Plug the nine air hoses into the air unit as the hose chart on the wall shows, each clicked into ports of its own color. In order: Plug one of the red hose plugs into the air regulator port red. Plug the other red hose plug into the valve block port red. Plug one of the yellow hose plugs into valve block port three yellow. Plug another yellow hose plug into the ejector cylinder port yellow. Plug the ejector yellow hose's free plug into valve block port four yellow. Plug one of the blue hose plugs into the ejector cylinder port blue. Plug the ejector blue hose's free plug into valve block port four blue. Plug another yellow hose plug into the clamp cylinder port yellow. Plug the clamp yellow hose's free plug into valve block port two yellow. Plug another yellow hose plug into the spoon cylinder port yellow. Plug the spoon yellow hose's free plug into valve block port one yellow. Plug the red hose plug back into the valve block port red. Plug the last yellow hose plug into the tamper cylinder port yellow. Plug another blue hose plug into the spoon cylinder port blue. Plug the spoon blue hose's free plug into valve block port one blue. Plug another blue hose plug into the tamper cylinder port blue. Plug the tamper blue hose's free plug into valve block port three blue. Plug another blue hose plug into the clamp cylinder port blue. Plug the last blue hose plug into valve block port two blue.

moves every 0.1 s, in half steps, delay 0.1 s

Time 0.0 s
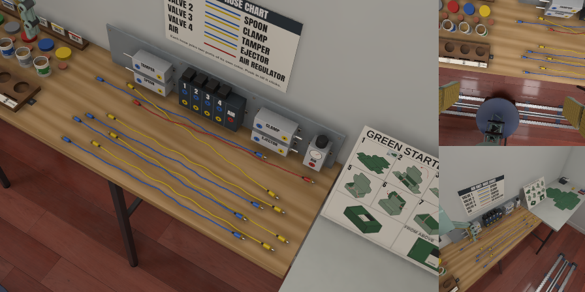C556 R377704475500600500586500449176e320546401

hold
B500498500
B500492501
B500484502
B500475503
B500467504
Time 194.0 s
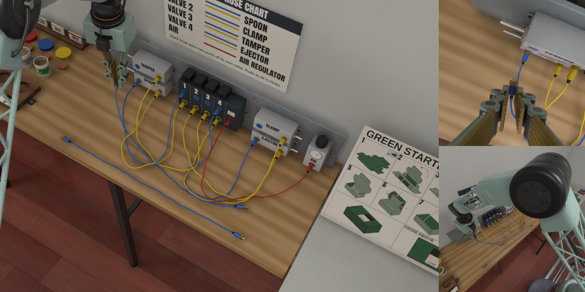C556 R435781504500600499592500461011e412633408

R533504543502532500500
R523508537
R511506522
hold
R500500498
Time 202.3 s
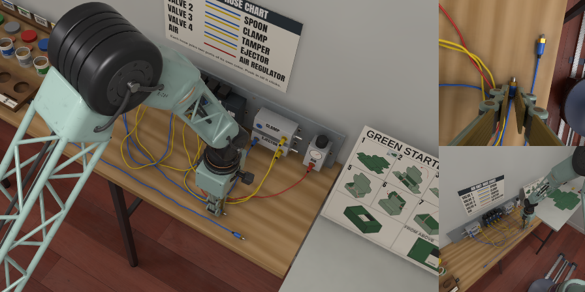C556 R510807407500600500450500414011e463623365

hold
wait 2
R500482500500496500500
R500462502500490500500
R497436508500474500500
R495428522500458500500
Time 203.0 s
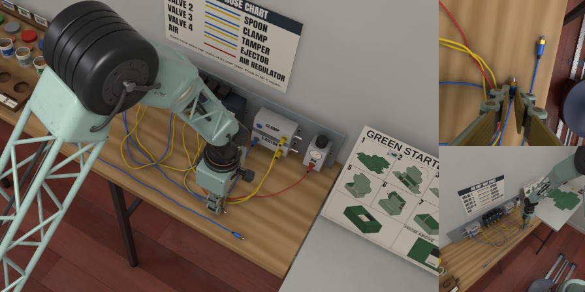C556 R510802407500600500454501411011e459619362

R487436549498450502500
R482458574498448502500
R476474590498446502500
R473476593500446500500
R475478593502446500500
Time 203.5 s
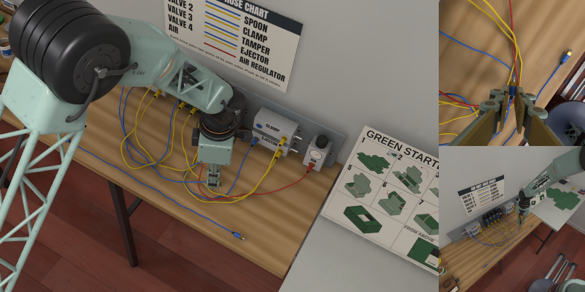C556 R506789423500600499500499400012e450617367

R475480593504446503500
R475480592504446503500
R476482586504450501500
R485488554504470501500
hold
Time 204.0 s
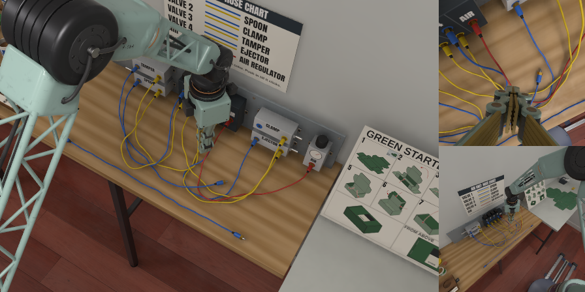C556 R499783447500600499545499411000e445621377

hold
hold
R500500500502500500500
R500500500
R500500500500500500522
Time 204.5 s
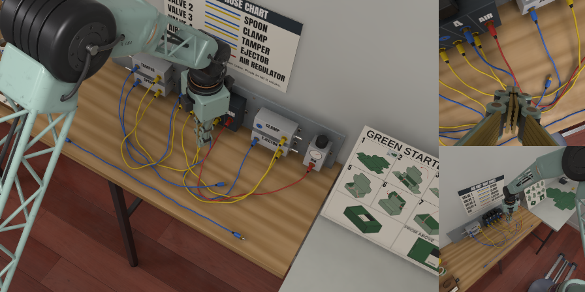C556 R499783447500600500547500412000e446621376

hold
hold
hold
hold
hold
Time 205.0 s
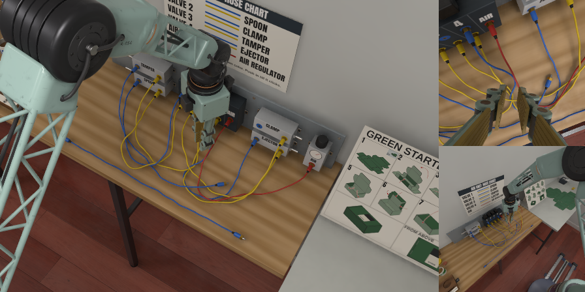C556 R499783447500600500546500411022e446621376

hold
hold
R500500498
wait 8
R508510487500500500497
R518520470500502500500
R529532451499510504500
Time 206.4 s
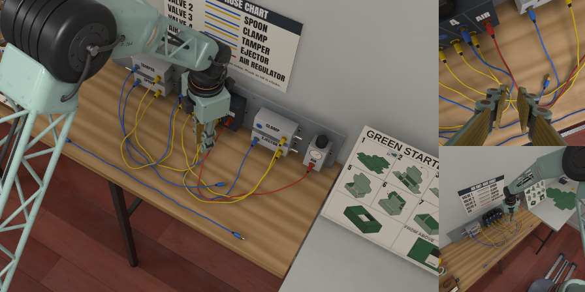C556 R501785444500600500546500411019e447621376

R536540442497518508500
R541544439496524512500
R538542441494526511500
R531532450497520508500
R521524465497514504500
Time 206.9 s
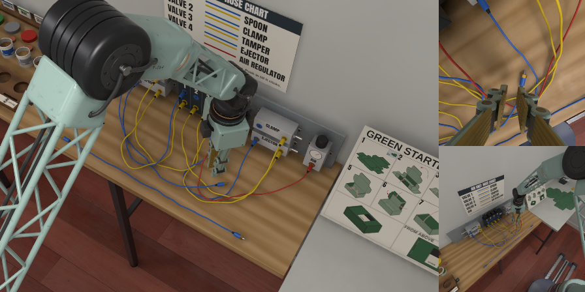C556 R510795429491600498528501404019e460626372

R511512479498506502500
hold
hold
hold
R500526500
